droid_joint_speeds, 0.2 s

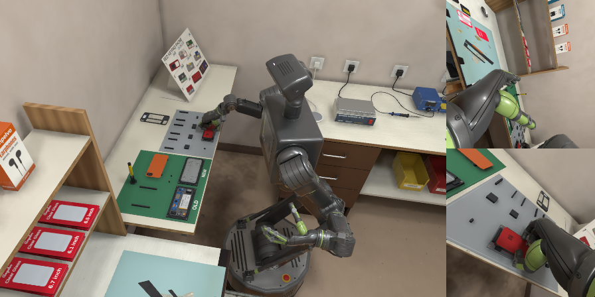R joints -26 31 27 138 30 -82 20, 310 -381 18, 1 0 -100, 97 -26 1, 14, tips 17 27 106, 18 67 107, 7 43 74, -10 40 66, -21 39 60. L joints -37 -8 97 135 137 -88 57, 117 346 267, 57 -77 28, -81 -49 32, 96, tips 15 12 123, 21 -106 124, 4 -106 125, -13 -107 122, -28 -104 102. Torso joints 415. Base. Camera 372 950 1193, -7 -71 -70, -100 8 2

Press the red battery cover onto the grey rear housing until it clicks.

[0.00, -0.03, -0.05, -0.05, -0.05, 0.07, -0.02, 0.86, 0.000, 0.000, 0.000, 0.000, 0.000, 0.000, 0.000, 0.000, 0.000, 0.000, 0.000, 0.000, 0.000, 0.000, 0.000, 0.00, 0.00, -0.01, 0.01, -0.01, 0.01, 0.01, 0.00, 0.000, 0.000, 0.000, 0.000, 0.000, 0.000, 0.000, 0.000, 0.000, 0.000, 0.000, 0.000, 0.000, 0.000, 0.000, 0.000, 0.000, 0.000, 0.00]
